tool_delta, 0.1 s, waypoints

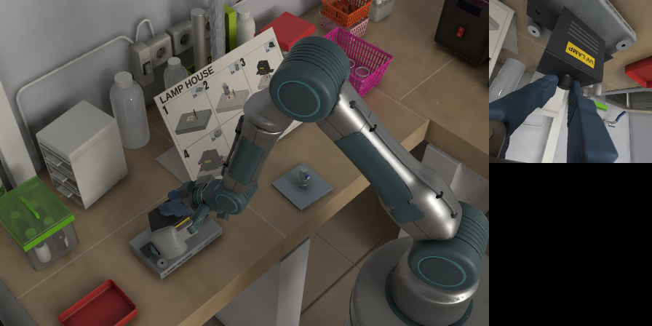R -185 1177 899, -66 67 33, -45 0 -89, 23. Camera 1328, 0 75 66, 100 0 0

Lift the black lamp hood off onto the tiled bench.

R484500485500500500478
